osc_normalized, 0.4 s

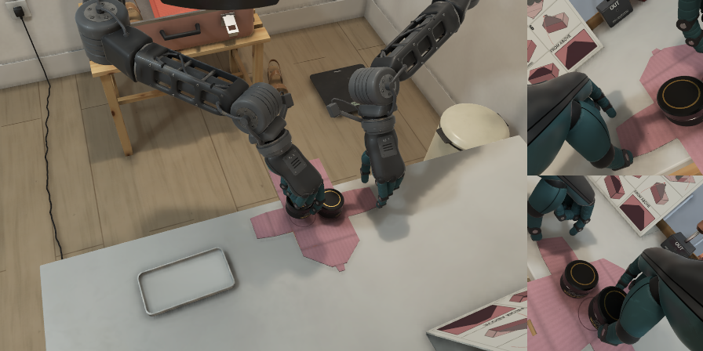R 615 184 900, 0 0 -100, 67 74 0, 33, tips 15 14 124, 15 80 125, 6 45 64, -10 42 56. L 571 339 873, 1 0 -100, -95 -32 -1, 34, tips 15 -13 125, 15 -81 125, 6 -43 74, -10 -40 66. Base. Camera 1182 97 1723, -61 1 -80, 0 100 1

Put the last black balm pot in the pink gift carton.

[-0.005, 0.010, -0.070, 0.000, 0.000, 0.000, 0.63, 0.000, 0.000, 0.000, 0.000, 0.000, 0.000, 0.000, 0.000, 0.000, 0.000, 0.000, 0.000, 0.000, 0.000, 0.000, 0.000, 0.000, 0.000, 0.30, 0.000, 0.000, 0.000, 0.000, 0.000, 0.000, 0.000, 0.000, 0.000, 0.000, 0.000, 0.000, 0.000, 0.000, 0.000]
